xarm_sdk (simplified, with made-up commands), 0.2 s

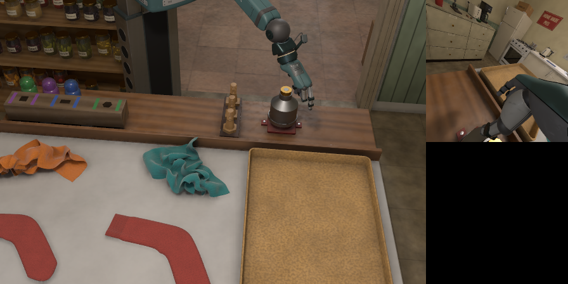R 862 25 162, 5 20 -98, 96 -27 -1, 48, tips 13 5 124, 15 92 125, 7 43 74. Base. Camera 1662 -959 1163, -57 43 -70, 60 80 0
arm.set_servo_cartesian([862.0, 24.7, 161.9, -179.6, -11.9, 74.4])
arm.set_gripper_position(423)
arm.move_thumb(12.9, 5.0, 124.4)
arm.move_index(15.2, 92.1, 125.4)
arm.move_middle(6.5, 43.5, 73.7)
base.move(0.0, 0.0, 0.0)

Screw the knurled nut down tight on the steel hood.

arm.set_servo_cartesian([862.2, 24.7, 162.1, -179.7, -12.0, 74.4])
arm.set_gripper_position(454)
arm.move_thumb(15.2, 1.6, 124.6)
arm.move_index(15.0, 92.8, 125.4)
arm.move_middle(6.6, 43.5, 73.9)
